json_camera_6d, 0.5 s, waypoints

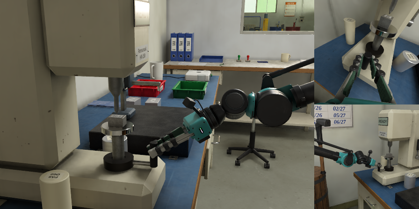R -6 126 879, -87 49 1, -14 -26 96, 21. Camera 1450, 0 -97 -26
{"arm": {"position": [-0.006, 0.126, 0.879], "rotation": [-0.471, -0.831, -0.295, -0.139, -0.260, 0.955], "gripper": 0.021}}

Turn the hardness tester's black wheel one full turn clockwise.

{"arm": {"position": [-0.005, 0.127, 0.875], "rotation": [-0.472, -0.831, -0.294, -0.144, -0.256, 0.956], "gripper": 0.044}}
